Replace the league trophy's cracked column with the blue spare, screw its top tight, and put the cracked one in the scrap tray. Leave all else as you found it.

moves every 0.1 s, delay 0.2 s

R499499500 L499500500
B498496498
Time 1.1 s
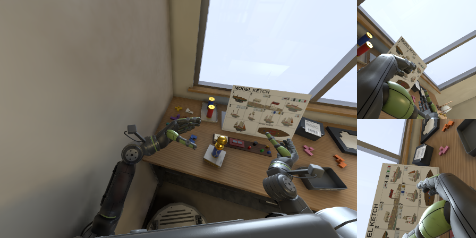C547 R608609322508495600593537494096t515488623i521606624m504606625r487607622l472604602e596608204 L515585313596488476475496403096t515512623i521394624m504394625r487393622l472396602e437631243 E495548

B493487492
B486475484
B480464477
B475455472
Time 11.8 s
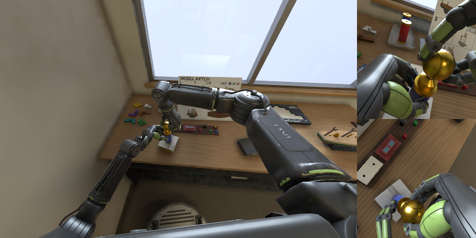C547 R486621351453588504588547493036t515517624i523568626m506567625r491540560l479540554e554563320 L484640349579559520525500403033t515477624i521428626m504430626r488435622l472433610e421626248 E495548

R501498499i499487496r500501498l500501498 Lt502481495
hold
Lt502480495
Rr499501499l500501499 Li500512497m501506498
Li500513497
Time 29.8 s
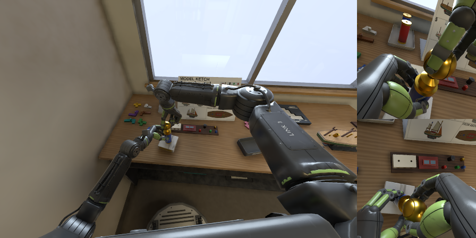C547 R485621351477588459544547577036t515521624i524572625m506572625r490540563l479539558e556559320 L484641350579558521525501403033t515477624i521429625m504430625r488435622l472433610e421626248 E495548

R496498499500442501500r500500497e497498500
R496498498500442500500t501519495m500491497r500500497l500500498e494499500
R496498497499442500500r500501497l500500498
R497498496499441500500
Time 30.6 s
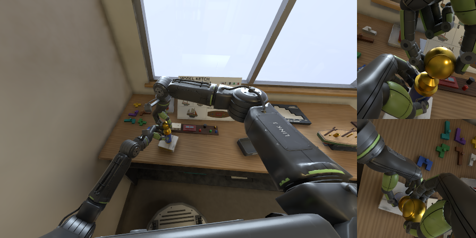C547 R485621351544588486416547527035t516521624i524570626m506571625r490541558l479540553e551560320 L484640350579558521525500403033t515477624i521429625m504430625r488435622l472433610e421626248 E495548

R501498495499441500500t500519496r500501499l500501499e491502499
R502497495499442500500e494500499
R503497496499442500500e494498500
R504498496500441499500
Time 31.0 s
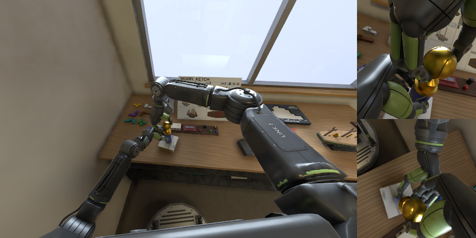C547 R485621351539589526426547451035t516521624i524571626m506571625r490542556l478541551e548561320 L484641350579558521525500403033t515477624i521429626m504430625r488435622l472433610e421626248 E495548

R504498497500441500500
R505497498499442500500
R505497499499442499500e502495500
R504498500500441499500e502492501
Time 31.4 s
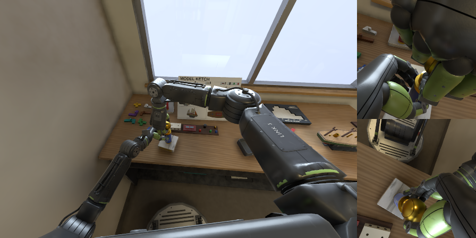C547 R485621351504588547492547412035t516521624i524571626m506571625r490542556l478542551e548561320 L484641350579558521525500403033t515477624i521429626m504430625r488435622l472433610e421626248 E495548

R504498501500443500500e505494501
R504498501499452500500e505494501
R503498501500463499500e502494501
R502498500500479499500
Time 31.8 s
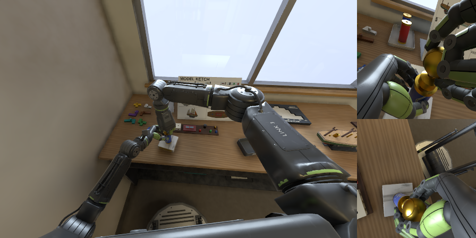C547 R485621351467588534561547436035t516521624i524571626m506572625r490542556l478542551e550558320 L484641350579558521525500403033t515477624i521429626m504430625r488435622l472433610e421627248 E495548

hold
L501503498
hold
hold
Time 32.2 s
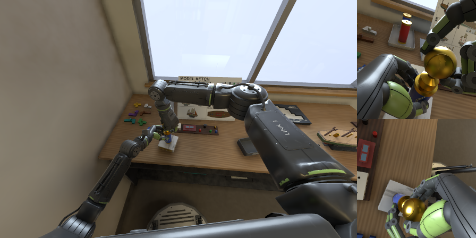C547 R485621351460588524576547454035t516521624i524571626m506572625r490542556l478542551e551557320 L484640350579558521525500403033t515477624i521429626m504430625r488435622l472433610e421626248 E495548

hold
hold
R501497498
Rt499519495r500501500
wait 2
R501497499500503500500t499509498i499495499m500495499
R501497498500507500500t500499500i500499500m500499500r500499500
R500498498501514500500t501498500i500502500m500502500
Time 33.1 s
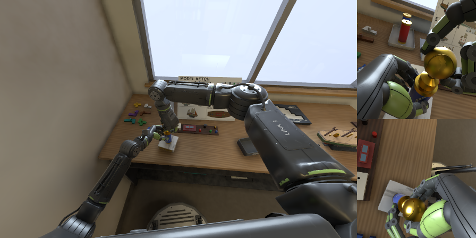C547 R485621351460589524575547454035t516521624i524571626m506572625r490543556l478542551e551557320 L484640350579558520525500403033t515477624i521429625m504430625r488435622l472433610e421626248 E495548

R499498498501523500500t501496500i500504500m500504500
R499498498501534500500t500494500i499508499m500506499r500499502l500499501
R498499498500543500500t500495500m500505499l501498505
R498499498500550500500t499498500m500502500r500499506l500499504e494504499
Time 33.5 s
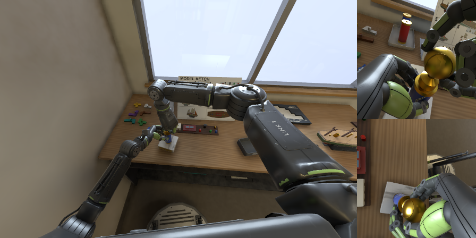C547 R485620351469588535560547435043t516518624i525575626m506576626r490542556l478542551e550559320 L484640350579558520525500403033t515477624i521429625m504430625r488435622l472433610e421626248 E495548

R498499498501554500500i500499500r500499504l501498504
R497500499501555500500l501499504
R497500500501556500500r500500502l501500504e499502499
R497499501501556500500r500500502
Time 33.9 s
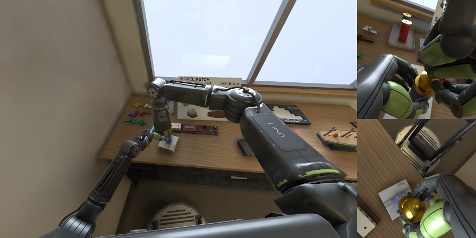C547 R485621351502588547497547412050t515515624i524579625m506579625r490540562l479539556e547561320 L484641350579558520525500403033t515477624i521429625m504430625r488435622l472433610e421627248 E495548

R498499502501555500500r500500502l500500502
R499499502501555500500r500500502e505499500
R500499502501556500500r500500502
R500499502501555500500
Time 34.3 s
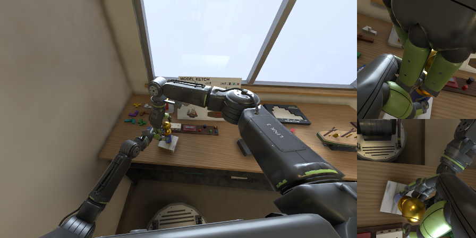C547 R485621351537588529432547444049t515515624i524578625m506579626r490540564l479539559e548561320 L484641350579558520525500403033t515477624i521429625m504430625r488435622l472433610e421627248 E495548

R500499503501555500500e508498500
R502499503501556500500
R502499503501556500500e508495501
R502499502501555500500 Lt500479495
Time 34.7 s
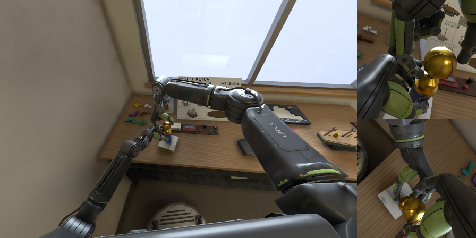C547 R485621351547588492413547514049t515515624i524578625m506579626r490540566l479539560e551560320 L484641350579558520525500403033t515477624i521429625m504430625r488435622l472433610e421626248 E495548

R503499502501556500500
R504499501501556500500e508496500
R505499500501555500500e507497500
R505499500501556500500e505498500
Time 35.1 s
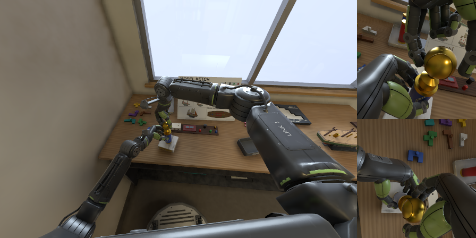C547 R485621351525588460453547575049t515515624i524578625m506579626r490540566l479539560e555558320 L484641350579558520525500403033t516477624i521429626m504430625r488435622l472433610e421626248 E495548

R504499499501556500500e502500500
R504499498501556500500
R503499498500555500500e497501500
R503499497500555500500
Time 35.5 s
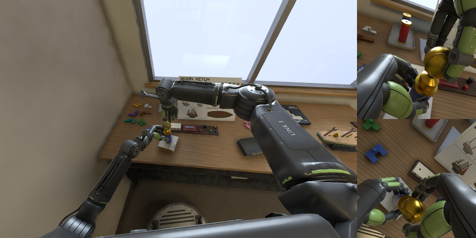C547 R485620351486589456526547585049t515515624i524578625m506579626r490540566l479539560e557558320 L484641350579558520525500403033t516477624i521429626m504430625r488435622l472433610e421626248 E495548

R503499497501554500500
R502499496501546500500e495502500
R501499497500536500500
R500499498500521500500
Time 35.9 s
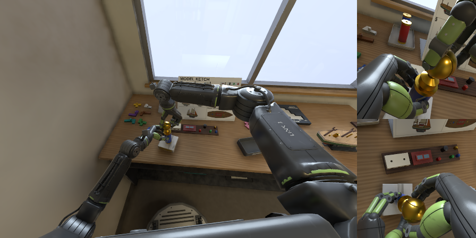C547 R485621351458588480579547539049t515515624i524578625m506579626r490540566l479539560e555559320 L484641350579558520525500403033t516477624i521429626m504430625r488435622l472433610e421627248 E495548

hold
hold
hold
hold
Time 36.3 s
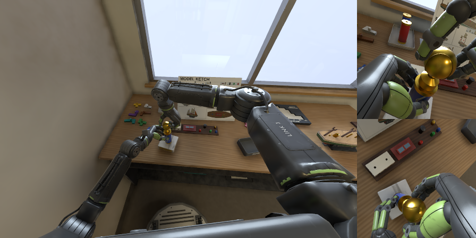C547 R485620351454588491587547517049t515515624i524578625m506579626r490540566l479539560e554560320 L484641350579558520525500403033t516477624i521429626m504430625r488435622l472433610e421626248 E495548

hold
R501500499
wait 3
R500499500500498500500t500505500i500495500m500495500
R500499500500496500500
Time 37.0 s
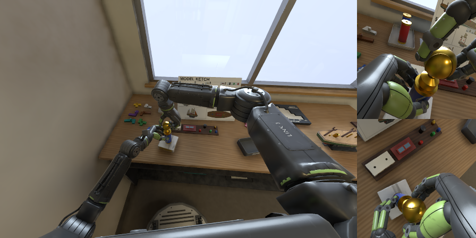C547 R485621351454588491587547518049t515515624i524578625m506579626r490540566l479539560e554560320 L484641350579558520525500403033t516477624i521429626m504430625r488435622l472433610e421626248 E495548

R500499500500493500500t500505500i500495500m500495500
R501499500500488500500t500504500i500495500m500495500
R501499501500479500500t500501500i499500500m500494500
R500499501500469500500t500504499i499499500m500498499
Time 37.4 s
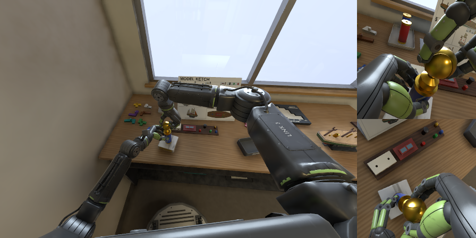C547 R485621351455588487585547525040t515519625i524574625m506574626r490540566l479539560e555560320 L484641350579558521525500403033t516477624i521429626m504430625r488435622l472433610e421626248 E495548

R498499502499457500500t500512498i499496499m500496498r500500498l500500498
R497499502499446500500t500517496i500493498m500494497r500500497l501500497e502495500
R497498502500442500500t500513498i500494499m500495498
R497498501500442501500t500514497i500493499m500493498r500500497l501501497
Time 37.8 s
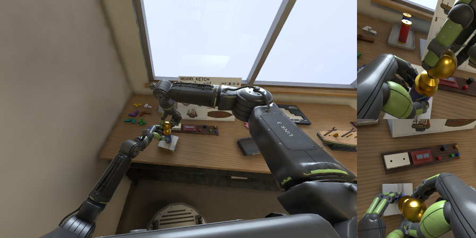C547 R485621351469588465559547565037t516520624i523573625m506572625r490540564l479539559e555559320 L484641350579558521525500403033t516477624i521429626m504430625r488435622l472433610e421626248 E495548

R497498500500442501500t500516497i499492499m500492498r500500497e500500500 L501504498
R497498499500441500500t500518496m500491498l500500498
R497498498500441500500t500519496i499492499r500500497l500500498
R497498498499441500500l500500498e492500500 Lt498480495i499515496
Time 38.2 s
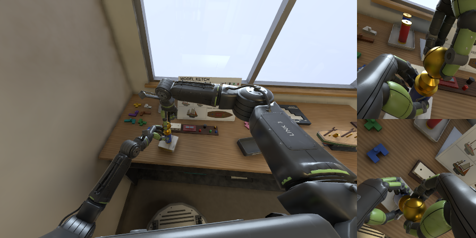C547 R485621351507588454486547587036t516521624i524572625m506572625r491540561l479540555e555559320 L484641350579558521525501403033t516477624i521429626m504430625r488435622l472433610e421627248 E495548

R497498497499441500500m500491497r499501497l500501498
R498498496499441501500
R499498496499441501500
R500498495499441500500i499492498r500501499l500501499e491501499
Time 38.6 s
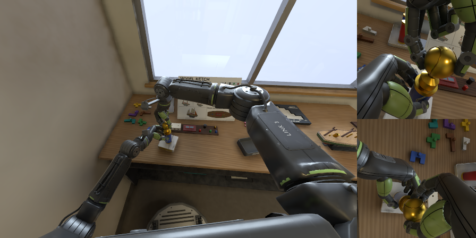C547 R485621351541588477423547544036t515521624i524571625m506572625r490541558l479540553e552560320 L484641350579558521525501403033t516477624i521429625m504430625r488435622l472433610e421627248 E495548

R500498495500442500500e490499500
R501498495499442500500e492500499
R502498496499441500500r500501499l500501499
R503498496499441500500
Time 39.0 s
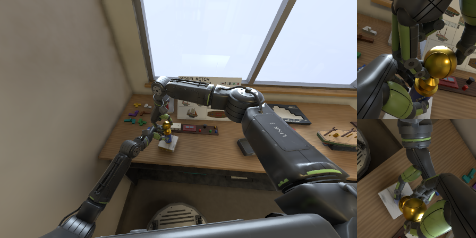C547 R485621351544588517418547468036t516521624i524571625m506572625r490542557l478541552e549560320 L484641350579558521525501403033t516477624i521429625m504430625r488435622l472433610e421626248 E495548

R503498496499441500500
R503498497499441500500e498497500
R504498498499442499500
R504498498499442499500
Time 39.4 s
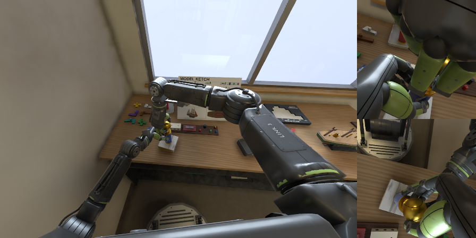C547 R485621351514588545473547416036t516521624i524572625m507572625r490542556l478542551e548561320 L484641350579558521525501403033t516477624i521429625m504430625r488435622l472433610e421627248 E495548

R504498499499441500500e503496501
R504498500499442500500e505493501
R504498500500452500500e506494501
R503498500500463499500
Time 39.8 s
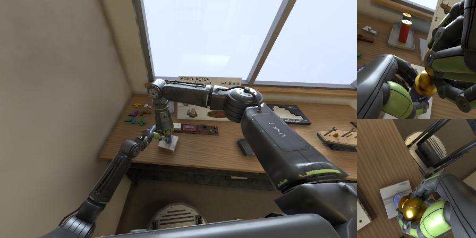C547 R485621351474588539548547426036t516521624i524572625m507572625r490542556l478542551e550559320 L484641350579558521525500403033t516477624i521429625m504430625r488435622l472433610e421627248 E495548

R502498499500479499500
hold
hold
R501498498500503499500t500514497i499493499m500493498
